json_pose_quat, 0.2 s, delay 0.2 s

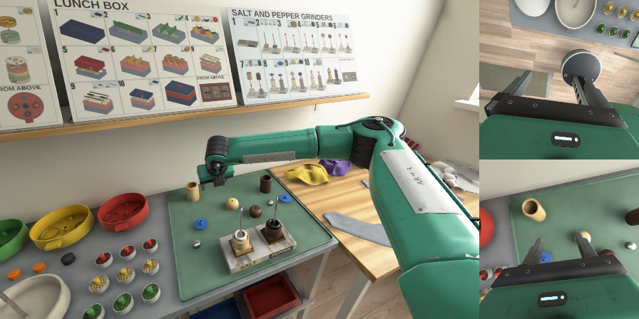R 705 -160 130, 49 0 -87, 0 -100 1, 66. L 336 383 335, 0 0 -100, 0 -100 0, 110. Base. Head -22 30. Camera 139 -33 567, 80 -32 -50, -37 -93 0
{"right": {"position": [0.705, -0.160, 0.130], "rotation": [0.002, 0.968, 0.002, 0.251], "gripper": 0.066}, "left": {"position": [0.336, 0.383, 0.335], "rotation": [0.001, 1.000, 0.001, -0.001], "gripper": 0.110}, "base": [0.000, 0.000, 0.000], "head": [-0.382, 0.524]}

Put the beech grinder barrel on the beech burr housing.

{"right": {"position": [0.792, -0.103, 0.105], "rotation": [0.001, 0.967, 0.003, 0.256]}, "left": {"position": [0.336, 0.384, 0.335]}, "head": [-0.382, 0.525]}
